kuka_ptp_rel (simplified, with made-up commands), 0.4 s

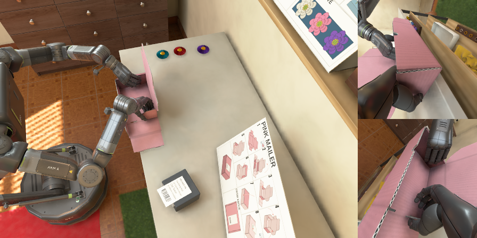R joints 64 23 -42 90 52 -81 -35, 603 -89 824, 31 -23 -92, 33 93 -12, 38, tips 16 20 125, 22 77 125, 4 69 125, -13 69 122, -28 72 109. L joints 58 36 -47 99 59 -53 -59, 615 123 824, 71 2 -71, -3 100 0, 4, tips 15 -38 122, 20 -56 123, 4 -58 123, -13 -59 121, -28 -60 109. Torso joints 186. Base. Camera 515 -781 1878, 19 49 -85, 94 -35 1

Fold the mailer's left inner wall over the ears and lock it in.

R: PTP_REL {A1 5.11, A2 0.64, A3 2.70, A4 4.66, A5 3.44, A6 -7.99, A7 4.17}
R: GRIP(59.9)
R: SET_thumb({thumb_x -0.8, thumb_y -14.7, thumb_z -1.7})
R: SET_index({index_x -4.6, index_y -3.9, index_z -1.1})
R: SET_middle({middle_x 0.0, middle_y 11.8, middle_z 0.0})
R: SET_ring({ring_x -0.2, ring_y 12.9, ring_z 0.3})
R: SET_little({little_x 0.0, little_y 11.0, little_z -0.1})
L: PTP_REL {A1 2.56, A2 0.14, A3 0.38, A4 -0.06, A5 2.59, A6 -3.44, A7 0.78}
L: GRIP(0.0)
